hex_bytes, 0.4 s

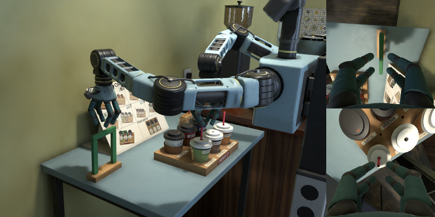R 173 415 1195, 1 100 1, 93 -2 37, 23, tips 18 -19 131, 19 20 131, -19 19 131, -19 -18 131. L -194 406 1127, 0 100 0, -86 0 50, 28, tips 19 22 131, 19 -22 131, -19 -22 131, -19 22 131. Base. Camera 612, 1 30 95, 100 -4 0

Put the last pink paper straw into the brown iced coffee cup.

C9E9CF7DD80D7FA800CD78008008008008008008008008008008008007FB802800800800800BF8800800800800800800800800800800800800800800800
